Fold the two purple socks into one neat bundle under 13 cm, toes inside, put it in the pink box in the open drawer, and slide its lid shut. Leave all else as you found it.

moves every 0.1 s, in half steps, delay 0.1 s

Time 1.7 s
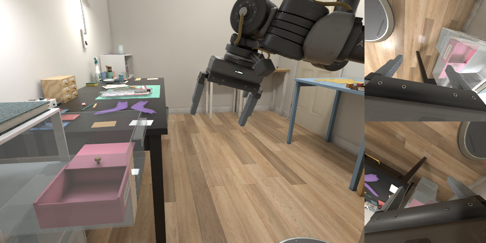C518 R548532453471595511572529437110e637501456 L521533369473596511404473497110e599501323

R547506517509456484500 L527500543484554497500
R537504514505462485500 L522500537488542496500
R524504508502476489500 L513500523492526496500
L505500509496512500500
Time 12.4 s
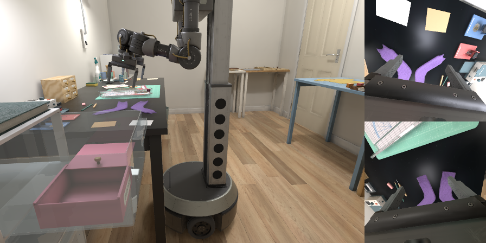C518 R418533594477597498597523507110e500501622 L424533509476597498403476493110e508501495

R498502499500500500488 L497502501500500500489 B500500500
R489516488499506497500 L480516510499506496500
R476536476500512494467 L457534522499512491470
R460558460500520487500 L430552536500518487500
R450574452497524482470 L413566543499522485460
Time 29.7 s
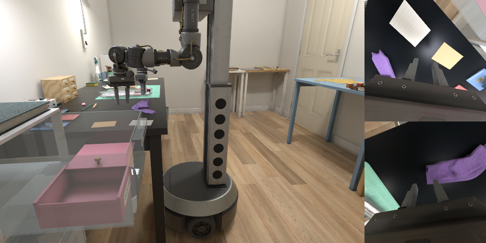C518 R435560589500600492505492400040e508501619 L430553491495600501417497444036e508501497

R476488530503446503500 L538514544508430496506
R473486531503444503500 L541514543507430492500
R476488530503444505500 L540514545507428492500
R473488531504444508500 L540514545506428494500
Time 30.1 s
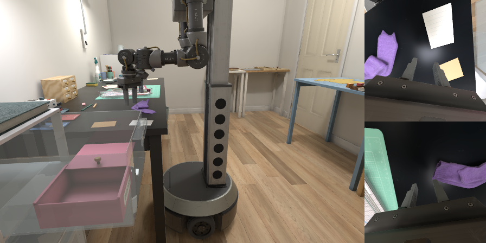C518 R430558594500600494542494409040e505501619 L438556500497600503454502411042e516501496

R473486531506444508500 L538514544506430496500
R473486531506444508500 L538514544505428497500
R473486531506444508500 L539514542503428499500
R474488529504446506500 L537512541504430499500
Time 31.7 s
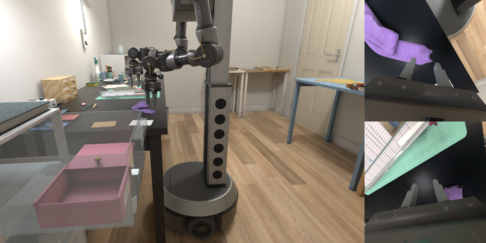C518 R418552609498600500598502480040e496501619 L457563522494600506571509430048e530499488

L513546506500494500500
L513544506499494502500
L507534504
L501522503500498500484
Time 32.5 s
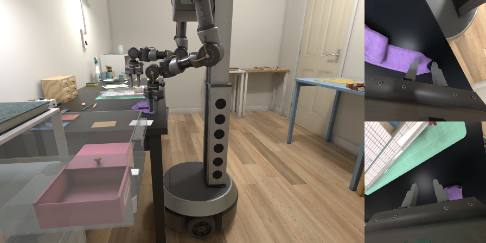C518 R418551609498600500598502480040e496501619 L460574523494600505574508433023e532498495

L482502517
L488504511
L494504506
L497504503
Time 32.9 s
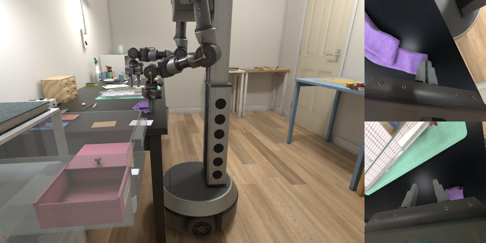C518 R418552609498600500598502480040e496501619 L456574526493600506574509433003e529499497

hold
hold
hold
L497500501
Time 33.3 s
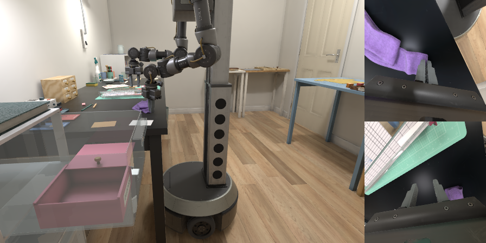C518 R418552609498600500598502480040e496501619 L456574526493600506574509433003e529499497

L491482508497504501500
L485462514497508501500
L477448520497512503500
L470444528496516505500
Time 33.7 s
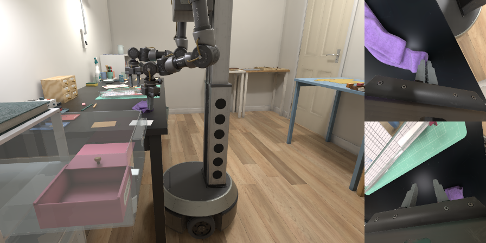C518 R418552609498600500598502480040e496501619 L454569528492600505571509430003e526500493

L459448542494522506500
L452458552493528508500
L447472561491534510500
L450486564490534511500
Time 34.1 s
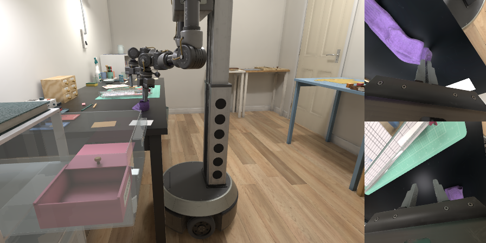C518 R418552609498600500598502480040e496501619 L446559537487599502558509419003e510501485

L459502569490534511500
L470518566493532510500
L478528556493528508500
L483532545496522507500
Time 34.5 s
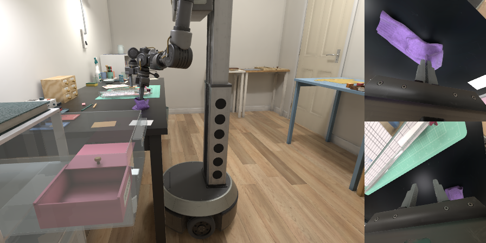C518 R418552609498600500598502480040e496501619 L438561550480598499538506408003e496501490

L490532532
L493530521499504502514
L496518518
L496508518500500500532
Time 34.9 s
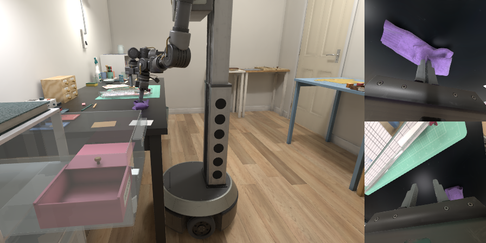C518 R418552609498600500598502480040e496501619 L436567556478597498531505405003e494500497

L494500519
L492498518500500500533
L490498526
L489496534
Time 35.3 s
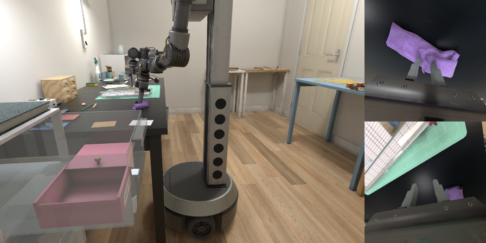C518 R418552609498600500598502480040e496501619 L434567560478598498531505405035e493500501

L489482534
L491462527500502500500
L492446498500512500500
R501500498500502500500 L493442464499524497500
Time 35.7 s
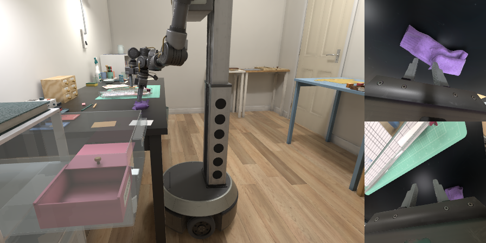C518 R418552609498600500598502480040e496501619 L432562566478597498530505405036e489498506

R506502489499516504500 L492460420496546494500
R513506479497534510500 L491478386492564491500
R522512469494552506500 L491490365490576491500
R530514466494562500500 L490492362492578491500
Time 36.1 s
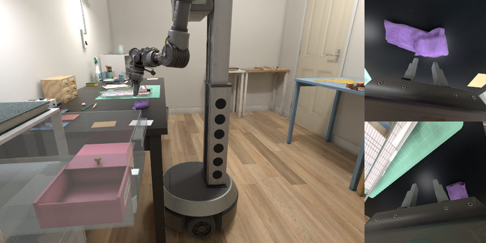C518 R419553607494600499594505465040e498501620 L430555549482598502496502400036e492500494

R531516462494568494500 L490494362492576491500
R531518462492570491500 L490494362490576491500
R532518460493570489500 L488494360490578493500
R532516460495570490500 L488494360489578494500
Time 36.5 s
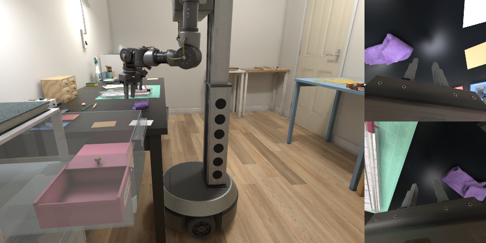C518 R426556599497600496568499426040e502501621 L428553521490599505445498416036e507501493

R532516460496570492500 L490494362489576496500
R532516460496570494500 L490492369489572494500
R532516460495570496500 L491492392492560491500
R529516461495566496500 L493494424495544490500
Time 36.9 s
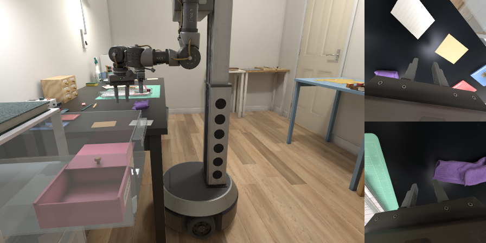C518 R432559591500600494525494403040e505501620 L427552494496600502411497454036e507501498

R523514468495558496500 L496498459496524492500
R519510475496544499500 L497498484
R511504487498524499500
R506502496
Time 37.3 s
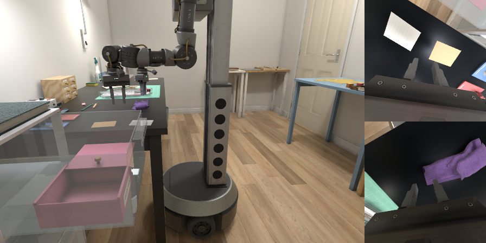C518 R436562585499600491488491401040e508501618 L426552486500600500405500468036e502501498

R500500500500502500500
L499500502
hold
hold
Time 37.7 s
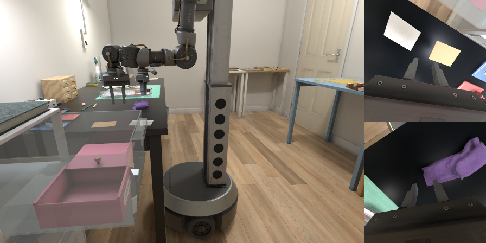C518 R437562585499600491486491401040e508501618 L426552486500600500405500468036e502501498

R501520496500498500500
R503540490500496500500
R504550487500494500500
R504548487
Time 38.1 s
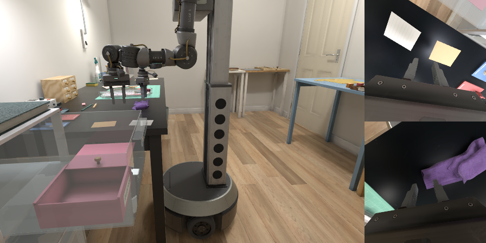C518 R437567584499600491488491401040e508501616 L426552487500600500405500468036e502501498

R502538492
R501526496500498500486
R501512496
R500504494500500500473
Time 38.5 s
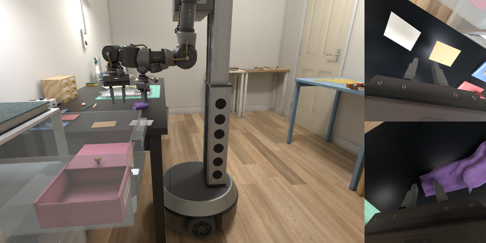C518 R437573582499600491490491401037e508500611 L426552486500600500405500468036e502501498

R499504489
R499506489500500500493
R499506489500500500494
R499506491
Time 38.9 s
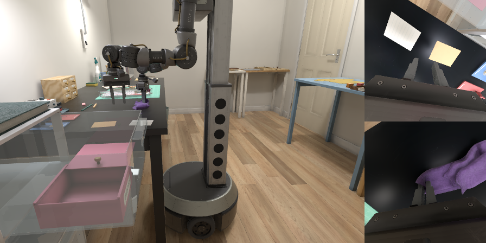C518 R437573580499600491490491401006e508500611 L426552486500600500405500468036e502501498

R501506492
R501506492
hold
hold
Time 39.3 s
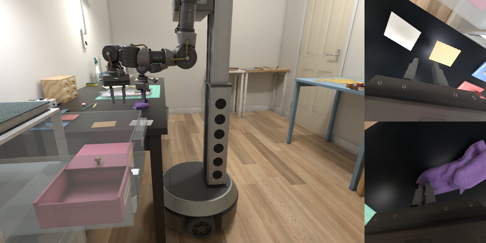C518 R437573579499600491490491401006e507500611 L426552487500600500405500468036e502501498

hold
R501502496
R501484490501498503500
R500462481
R498444474503496505500
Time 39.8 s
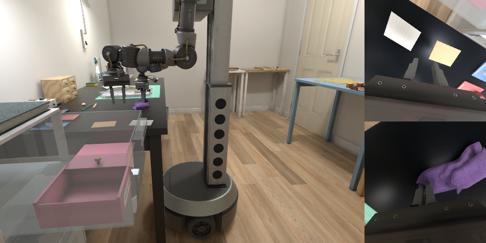C518 R437571577498600492491492401005e507501611 L426552486500600500405500468036e502501498

R496438465502496507495
R495444450503492509500
R496452436504490514500
R495466423505488516500
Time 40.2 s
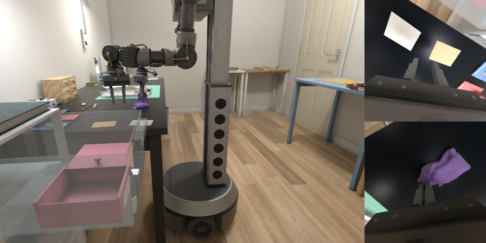C518 R436560569493600494495493400004e501501619 L426551487500600500405500468036e502501498

R497480417507486519500
R500502422507486517500
R504520430505488516500
R507530439504490514500
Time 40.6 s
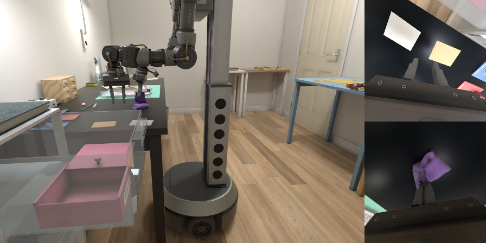C518 R436557554481598498504498400004e485500621 L426552486500600500405500468036e502501498

R506534449503492511500
R503534465
R504532476499498502513
R504520482
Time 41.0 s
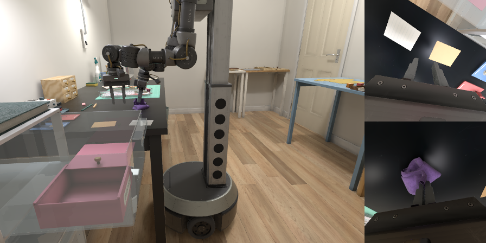C518 R436564545474597498508501400004e483500613 L426552486500600500405500468036e502501498

R501506484500498500530
R502500482
R502498482500500500512
R502500475
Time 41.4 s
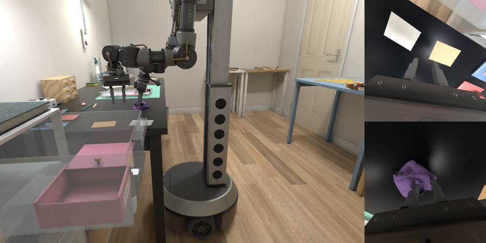C518 R437566541474597498509501400036e484499609 L426552487500600500405500468036e502501498

R502496469
R503476470
R502456482500498500500
R496440505501488498500
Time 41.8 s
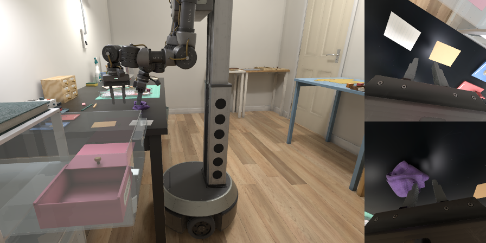C518 R437563535474597498509501400036e482498604 L426552486500600500405500468036e502501498

R490436539503476497500 L501500504500500500507
R483444579506460494500 L504500527499500502500
R476456608507446490500 L509500551499500504518
R475464624509440490500 L513500576498500508500
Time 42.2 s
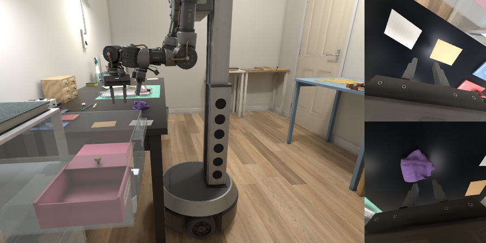C518 R435551545478597496529503404036e477498614 L426552490499600500405499468047e502501498

R473466628511438493500 L517500592499498510511
R470466627512438502500 L519500597501498511500
R467466628512436508500e551502565 L517500598501498509511
R465464627514438515500e548498560 L517502598
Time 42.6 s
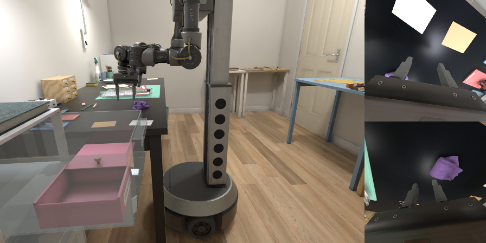C518 R429544570482598494566507425036e489501628 L430552507493600499406493467072e508501495

R465464629516438516500e552498546 L518502600501498503511
R467466628518442514500e552496529 L518500600501498503500
R470468619519446512500 L518500600501498503511
R476472595517456506500 L519500598
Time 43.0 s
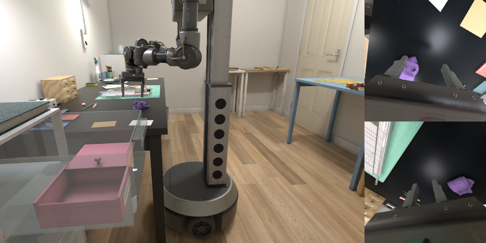C518 R423537595475597495589521460036e500500636 L433552527490600499407491466094e507502491

R482480570515468499500 L518500594502500501507
R490492539509482497500 L515500583502500501500
L512500567
L506500540
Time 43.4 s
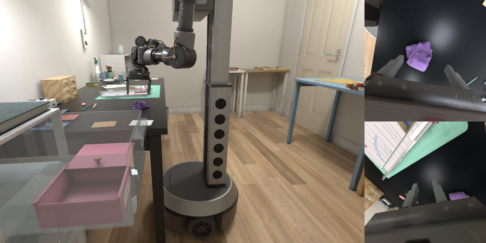C518 R419533607476597498595523480036e503501634 L437552545490599499407490465106e500501493

hold
hold
hold
hold
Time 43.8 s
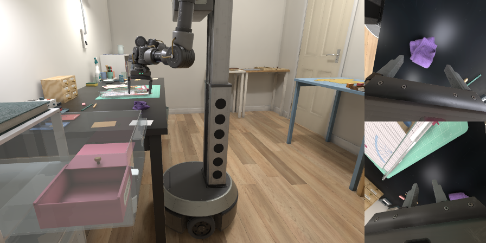C518 R420533607476597498595524480036e503501634 L437552549490599499407490465106e498501495

L502520501500500494500
L505542504500500487500
L507560504500500485500
L505566504502500488500
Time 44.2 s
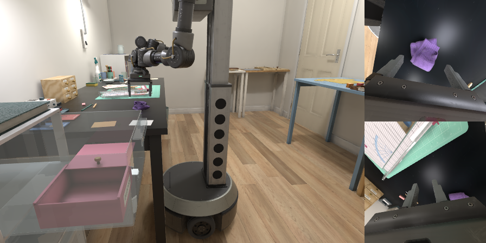C518 R420533607476597498595524480036e503501634 L438557549495600499406495465106e498501497

L503566499501500492500
L501556498
L500542500
L500530500502500501460
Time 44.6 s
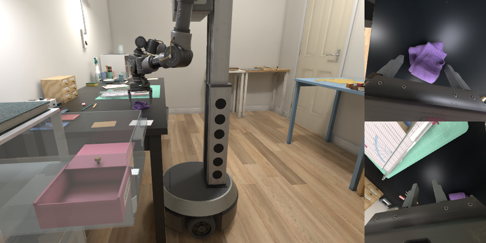C518 R419533607476597498595524480036e503501634 L438571549500600499406500465106e495500499

L500516500502500501460
L500506500500500500460
L500502500500500500460
L500502500500500500460
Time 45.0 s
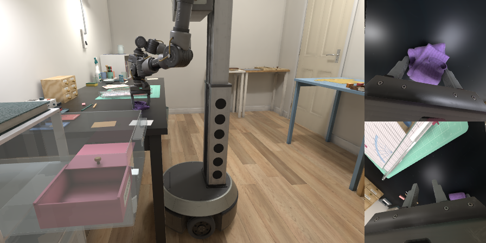C518 R420533607476597498595524480036e503501634 L438573549500600500406500465071e494500499

L500502500500500500460
L500502500500500500490
L500500500500500500490
L500498500500500500490
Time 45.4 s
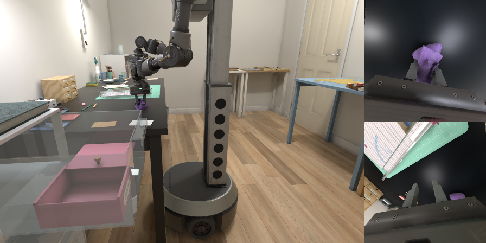C518 R420533607476597498595524480036e503501634 L438573549500600500406500465038e494500499

L500498500500500500490
L500498500500500500490
L500498500500500500490
L500492500500500500490
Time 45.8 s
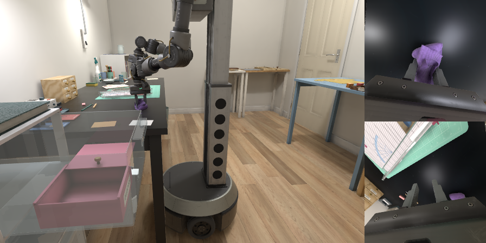C518 R420533607476597498595524480036e503501634 L438573549500600500406500465032e494500499

L500472500500500500490
L501450498500500500493
L502428488499500502490
L501420477499500504493
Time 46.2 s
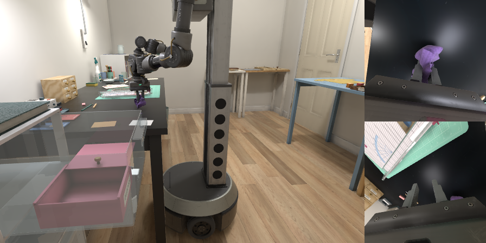C518 R419534607476597498595524480036e503501634 L438566549500600500406500465012e496500499

L497426470498500512492
L497442470498500518492
L499468479499500516492
hold
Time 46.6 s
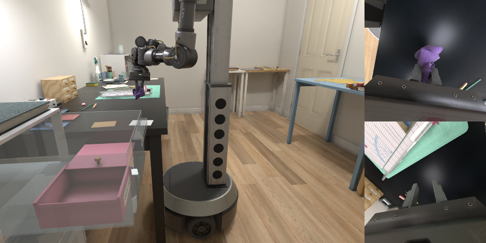C518 R420533607476597498595524480036e503501634 L438552543491600499407491465016e501501495

hold
L499500502500500500494
L499500502500500500494
L500500500500500500495
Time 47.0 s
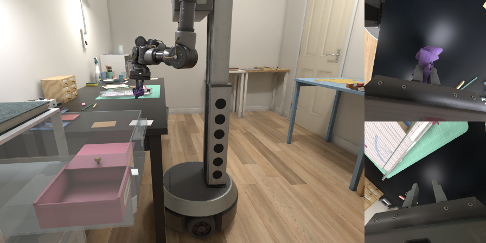C518 R419534607476597498595524480036e503501634 L438552543489599499407490465011e501501492

L501500498
hold
hold
hold
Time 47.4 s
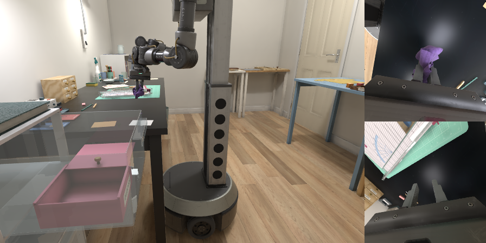C518 R420533607476597498595524480036e503501634 L438552543489599500407490465011e501501492

L498490474501484504500
L496480446501468509500
L493468410504450514500
L493460386508436515500
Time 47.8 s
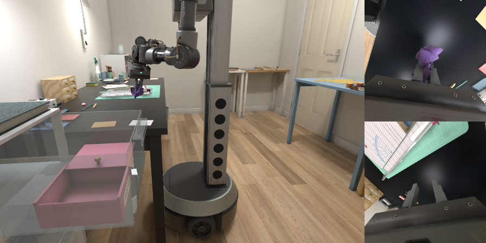C518 R419534607476597498595524480036e503501634 L437549536486599498413487452011e503501488

L493458372513428513500
L494458370513424511500
L492464367517424507500
L490468362517424507500
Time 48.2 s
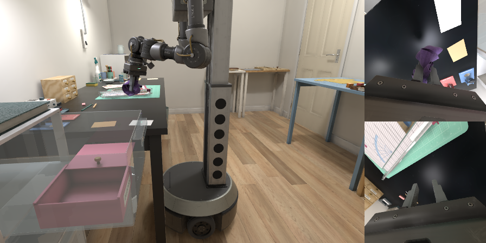C518 R420533607476597498595524480036e503501634 L436541511479598498447487416010e515500479

L492478361515428507500
L492484357509430505500
L494492355507432504500
L492496355503434503500
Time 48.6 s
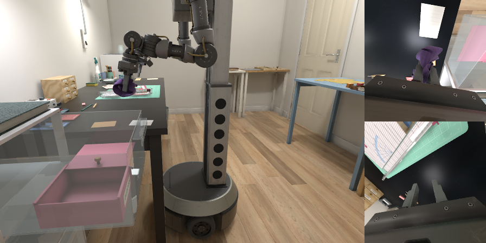C518 R420533607476597498595524480036e503501634 L435537483476597497494495400010e524500490

L495500353503432503500
L494502355503434503500
L494504355505434504500
L494502357506434502500
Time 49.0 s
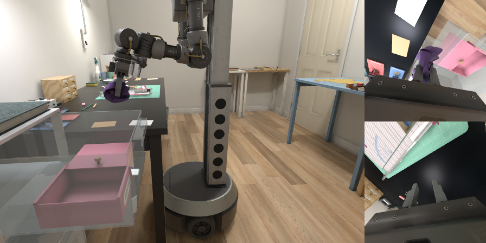C518 R420533607476597498595524480036e503501634 L434537454476597489538499408010e516501492

L494502357506432502500
L494502355508432502500
L495502358510434503500
L497502360510434501500
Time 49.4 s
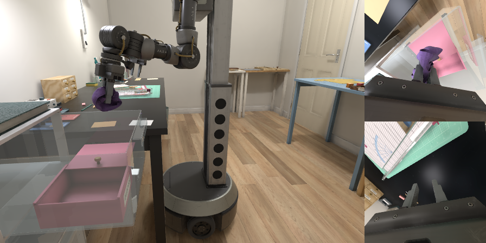C518 R420533607476597498595524480036e503501634 L433537425481597485575504434010e503501483

L497502360513432498500
L496502362516434497500
L497502367516436495500
L496502375517438493500
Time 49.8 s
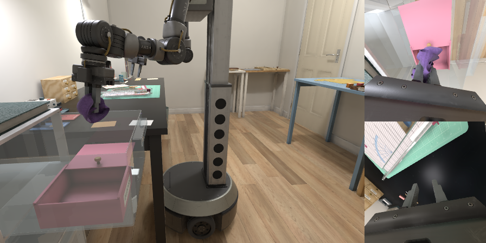C518 R420533607476597498595524480036e503501634 L433537397489599487596508474010e487495466

L498500396512448495500
L498500428504464499500
L498500461500480500500
hold
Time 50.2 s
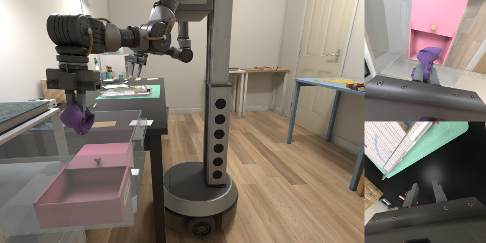C518 R419533607476597498595524480036e503501634 L432538378494600492600506506010e475484448

hold
hold
hold
hold
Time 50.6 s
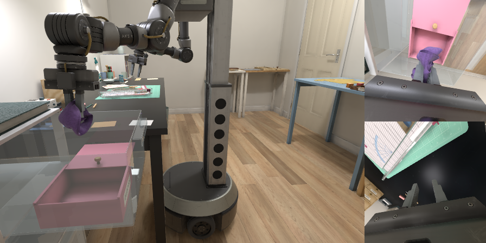C518 R420533607476597498595524480036e503501634 L432538377495599491600506508010e473483447

hold
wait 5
R500502500 L500502500
R500512500e499512502 L500512500e500514500
R502528501e499530502 L500526500e500530500
